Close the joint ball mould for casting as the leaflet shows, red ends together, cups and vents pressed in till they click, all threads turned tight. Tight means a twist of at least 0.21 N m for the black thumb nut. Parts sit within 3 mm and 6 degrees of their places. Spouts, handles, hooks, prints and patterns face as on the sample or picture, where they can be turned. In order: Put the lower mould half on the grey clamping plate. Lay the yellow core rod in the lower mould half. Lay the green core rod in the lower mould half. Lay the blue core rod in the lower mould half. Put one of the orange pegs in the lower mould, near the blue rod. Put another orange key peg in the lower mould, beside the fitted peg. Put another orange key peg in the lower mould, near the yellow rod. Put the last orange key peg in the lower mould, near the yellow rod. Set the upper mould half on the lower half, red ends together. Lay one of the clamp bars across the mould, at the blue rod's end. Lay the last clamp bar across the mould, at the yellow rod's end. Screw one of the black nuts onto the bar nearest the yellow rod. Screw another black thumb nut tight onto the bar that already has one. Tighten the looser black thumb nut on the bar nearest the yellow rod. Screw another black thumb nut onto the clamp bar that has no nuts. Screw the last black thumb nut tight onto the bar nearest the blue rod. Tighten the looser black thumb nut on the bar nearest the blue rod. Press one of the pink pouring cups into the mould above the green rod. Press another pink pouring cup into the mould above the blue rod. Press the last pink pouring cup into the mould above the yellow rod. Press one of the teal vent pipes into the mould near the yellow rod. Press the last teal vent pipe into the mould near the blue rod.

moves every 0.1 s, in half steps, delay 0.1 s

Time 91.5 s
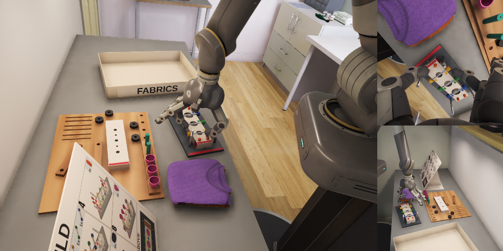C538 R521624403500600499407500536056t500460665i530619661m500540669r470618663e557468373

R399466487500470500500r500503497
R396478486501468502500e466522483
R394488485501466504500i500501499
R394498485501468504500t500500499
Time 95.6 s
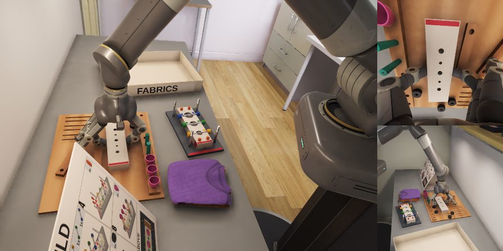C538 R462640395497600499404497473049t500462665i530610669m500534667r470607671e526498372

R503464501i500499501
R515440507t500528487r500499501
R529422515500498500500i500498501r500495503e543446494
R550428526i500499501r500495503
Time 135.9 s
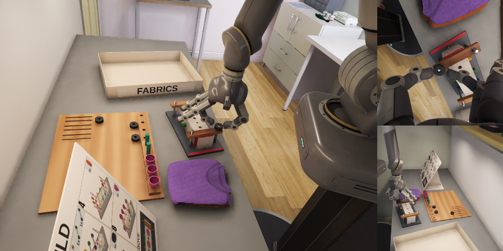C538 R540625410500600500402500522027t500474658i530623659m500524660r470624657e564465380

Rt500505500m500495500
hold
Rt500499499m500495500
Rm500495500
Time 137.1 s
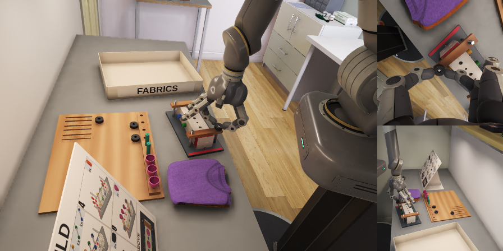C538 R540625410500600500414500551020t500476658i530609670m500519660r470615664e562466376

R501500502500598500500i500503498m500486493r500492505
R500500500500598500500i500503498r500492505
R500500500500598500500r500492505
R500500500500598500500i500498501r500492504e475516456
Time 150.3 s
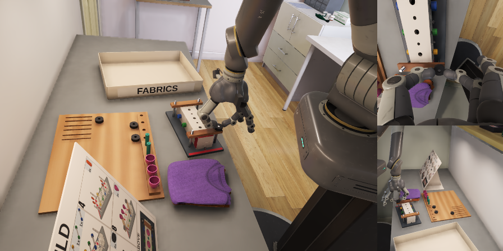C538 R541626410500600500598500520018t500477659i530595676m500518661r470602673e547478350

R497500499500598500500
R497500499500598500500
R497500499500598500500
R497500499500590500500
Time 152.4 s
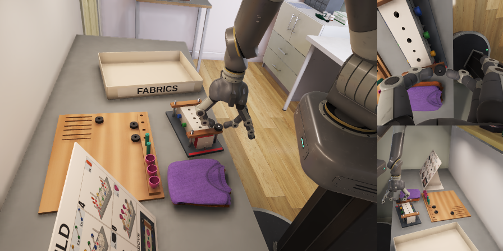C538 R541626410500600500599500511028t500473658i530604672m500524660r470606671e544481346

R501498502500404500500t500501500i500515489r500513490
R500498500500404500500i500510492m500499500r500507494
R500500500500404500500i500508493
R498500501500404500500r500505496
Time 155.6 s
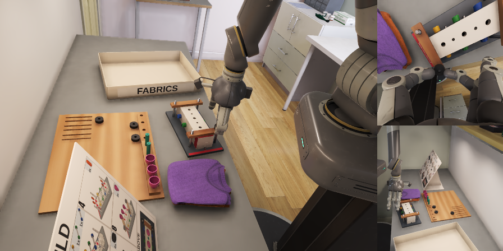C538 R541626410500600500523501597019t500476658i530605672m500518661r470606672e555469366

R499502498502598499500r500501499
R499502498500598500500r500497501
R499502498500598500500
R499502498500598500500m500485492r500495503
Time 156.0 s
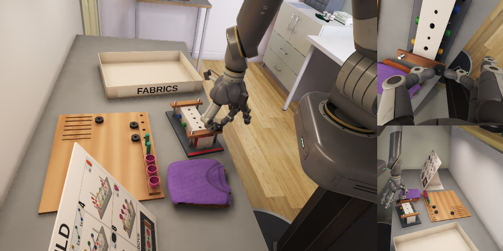C538 R541626410499600500584501554019t500477658i530606672m500519661r470605671e550475355

R499502498500596500500r500494503
R499502498499598498500
R499502498499598498500
R499502498500596500500r500496501
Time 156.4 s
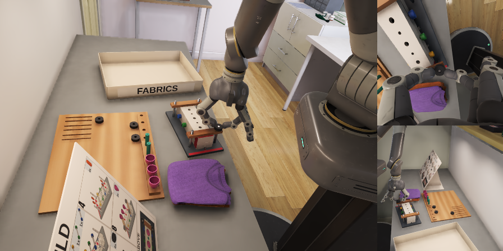C538 R541626409500600500598500482019t500477658i530606672m500519661r470599675e544482344

R499502498500596500500
R499502498500590500500r500497501
R497502499500556500500
hold
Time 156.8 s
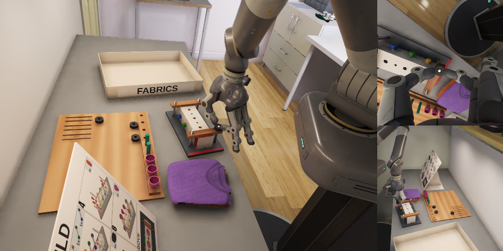C538 R541626409500600500565500424019t500477658i530606672m500519661r470595676e539492335

R500500500500502500500
hold
hold
Rt500507497i500502499m500488494
Rt500502499i500501500m500496498
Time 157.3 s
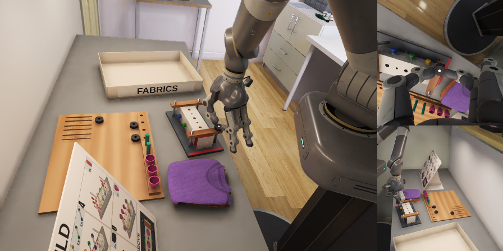C538 R541626409500600500562500421019t500477659i530606671m500519661r470595676e539493333

Rt500499500m500501500
Rt500498500m500502500
Rt500496500m500504500
Rt500494500i500505497m500507500r500507497
Rt500496500i500508495r500516491
Ri500514489r500517491
Ri500509493r500516490
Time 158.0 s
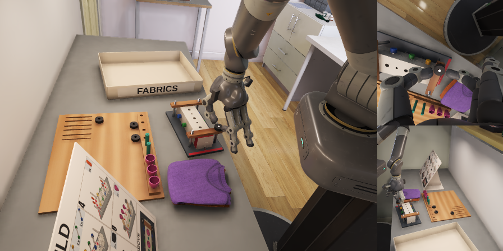C538 R541626409500600500562500422029t500472658i530609670m500524661r470601673e539493333

Rr500514490
Ri500506495r500512491
R500498500t500501500r500509493
R500496500r500505496
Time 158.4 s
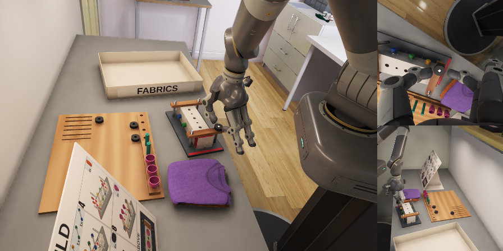C538 R541626409500600500562500422031t500471658i530614666m500526661r470620661e539493333

R498484501500498500500i500512490
R492472501500492500500
R469470503500470500500
R443474509500448500500i500503497
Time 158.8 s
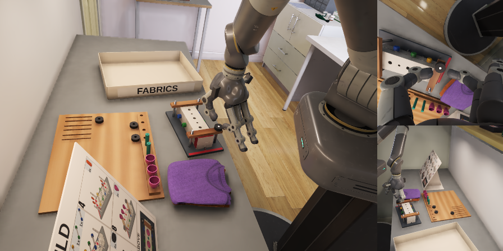C538 R540622409500600500564500423030t500472658i530621660m500526661r470625657e541491333

R429480510499438498500
R427486511499434498500
R427490511500432500500
R427492511500432500500
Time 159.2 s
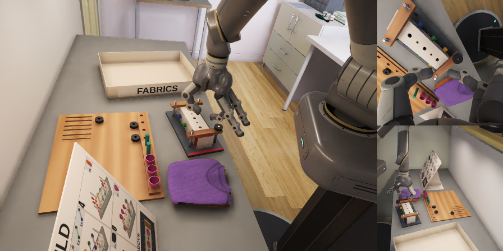C538 R526618411501600500591499459030t500472658i530624657m500526661r470625657e543486336

R427494511500432500500
R428498508499432503500
R428498508499432503500
R427498511501434502500
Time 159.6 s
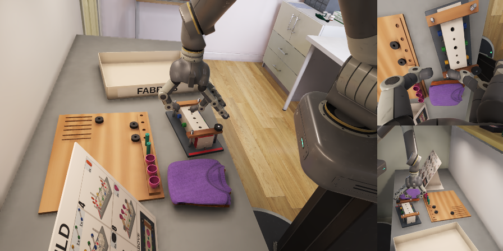C538 R510617413501600500599499512030t500472658i530624657m500526661r470625657e541485344

R427500511500434500500
R428502508500432500500
R429504510501432502500
R429504510501434502500
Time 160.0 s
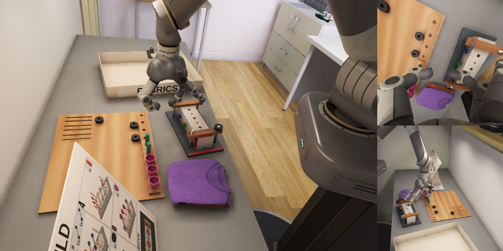C538 R493617415501600500580499560030t500472658i530624657m500526661r470625657e537487352

R427506511501434502500
R427508511501432502500
R429508510500432500500
R428510508500434500500
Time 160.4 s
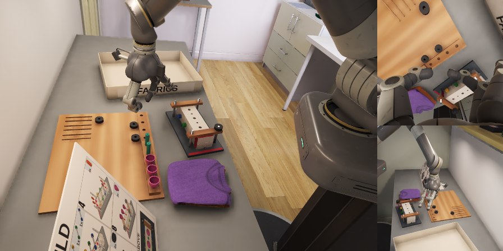C538 R477618418501600501538498592030t500472658i530624657m500526661r470625657e532490360

R426512509499434503500
R429516510499432503500
R430518512501432502500
R429522510501434502500
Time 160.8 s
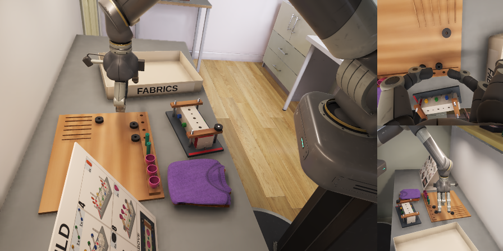C538 R461621420500600501486499599030t500472658i530624657m500526661r470625657e526497369

R432530507501438502500
R439536508501442502500e471556530
R453542507501456502500
R470544505499472503500
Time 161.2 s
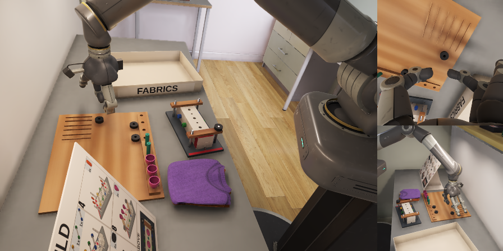C538 R446627422500600501441499581030t500472658i530624657m500526661r470625657e520509377

R485534501499488503500
R496520501501498502500
R502510499
hold
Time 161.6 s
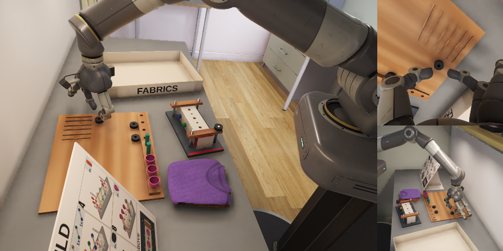C538 R442635422499600501431499572030t500472658i530624657m500526661r470625657e517516380

hold
R500498500500500500500
hold
hold
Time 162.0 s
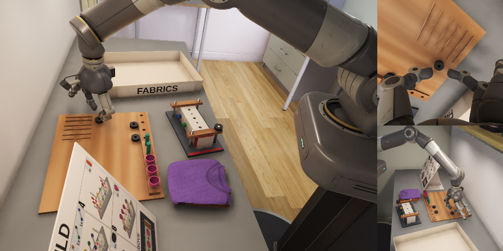C538 R442635422499600501431498572030t500472658i530624657m500526661r470625657e517516380

R502510499
R501520497
R501524497
R500522500
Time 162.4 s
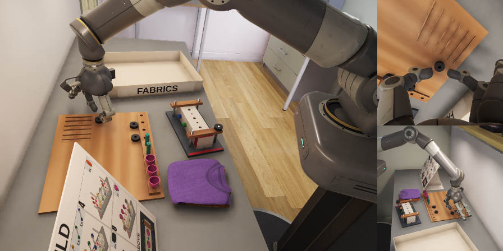C538 R442637422499600501431498572030t500472658i530624657m500526661r470625657e516517380

R500518500
R500512500
hold
hold
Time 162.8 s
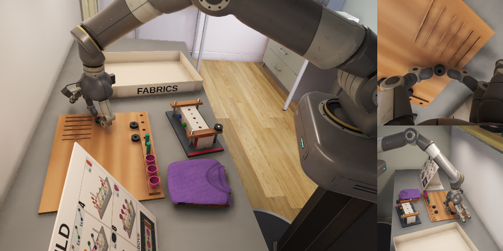C538 R442641422499600501431498572030t500472658i530624657m500526661r470625657e516519380

hold
hold
Rt500505500m500494500
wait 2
Rt500503499m500494499
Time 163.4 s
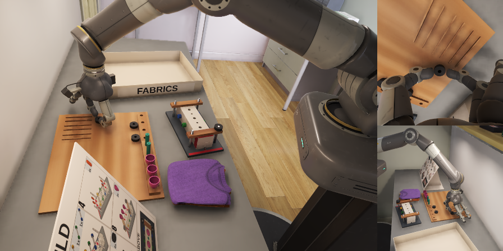C538 R442641422499600501431498572024t500475658i530624657m500522661r470625657e516519380

Rt500503500m500494500
hold
Rt500501498i500499501m500496497
Rt500503497i500493506m500492495r500496504
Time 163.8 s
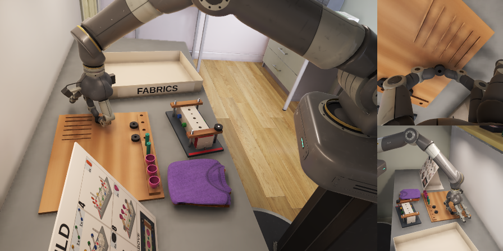C538 R442641422499600501431498572019t500477659i530624657m500519662r470625657e516519380

Rt500506495m500488492r500491507
Ri500492506m500489494r500491508
R500490500t500508496i500492506m500488494r500492506
R500474500i500492506r500492506
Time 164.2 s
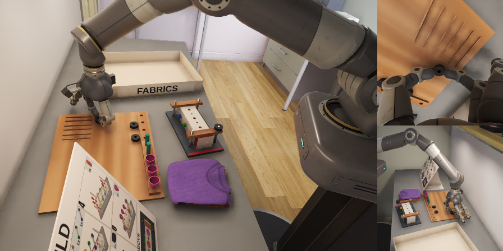C538 R442641422499600501431498572019t500476658i530618663m500518660r470617663e516519380

R507454497500490500500i500492505r500492505
R523434493500472500500i500492505r500492505
R537428490500454500500i500492505r500492505
R549442488500442500500i500492505r500492505
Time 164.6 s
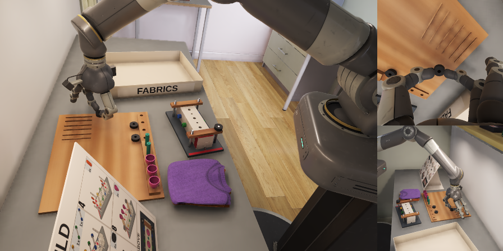C538 R444632421498600501424498565019t500476658i530608669m500518660r470608669e519511380

R553460486499434498500i500492505r500492504
R553470486499432498500
R554476486499432498500
R557480487501432497500r500496502
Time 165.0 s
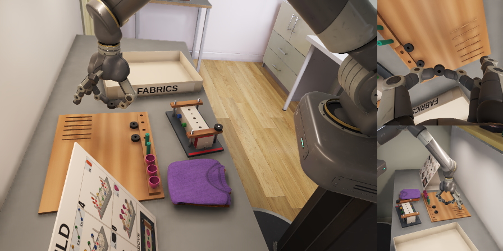C538 R455621418497600500402497521019t500476658i530599675m500518660r470599675e529495382

R554482486501434497500
R552484485499434498500
R553486486499432498500
R554490486499432498500e536468510
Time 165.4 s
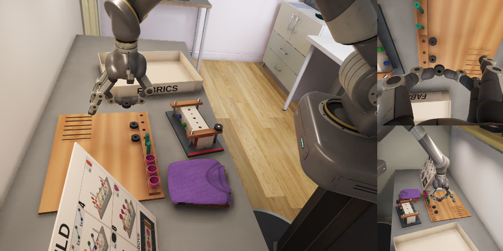C538 R467617415498600500405498469019t500476658i530598675m500518660r470596676e538485385

R554490486499434498500
R554492484501434497500
R554492486501432497500
R554494486499432498500
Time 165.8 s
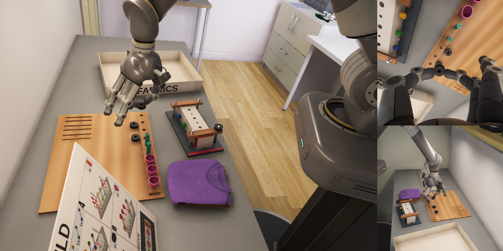C538 R480615412499600499433499426019t500476658i530598675m500518660r470595676e547477388

R553494486500432500500
R554496486500432500500
R554498486501434497500
R553498486501434497500
